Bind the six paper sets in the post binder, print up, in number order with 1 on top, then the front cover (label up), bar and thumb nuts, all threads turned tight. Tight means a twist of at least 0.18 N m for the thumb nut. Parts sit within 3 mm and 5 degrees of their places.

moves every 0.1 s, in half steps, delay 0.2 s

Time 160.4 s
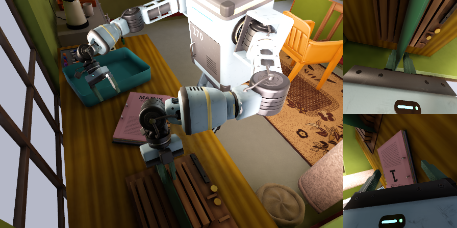C547 R431670429547574452421559513110e454614513 L503651317522589460591496541017e565594353

hold
hold
hold
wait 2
L500492500
L500480500
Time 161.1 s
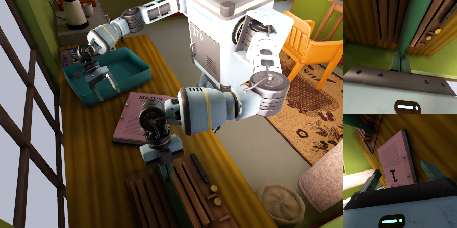C547 R431670429547574452421559513110e454614513 L503651317522589460591496541003e565594353

L499464498
L498452501
L496442505
L496436509503496501500
L494438519508492503500
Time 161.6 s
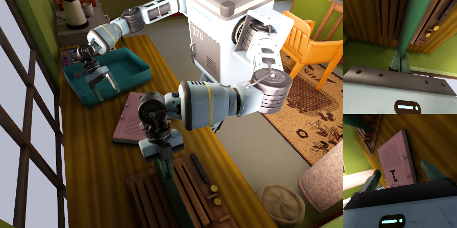C547 R431670429547574452420559513110e454614513 L503643317522589461591496541003e566592353

L492446531513488502500
L490456546519482501500
L487462557524478503500e475482508
L487470561524476503500e478478509
L487474561524474503500e480482508
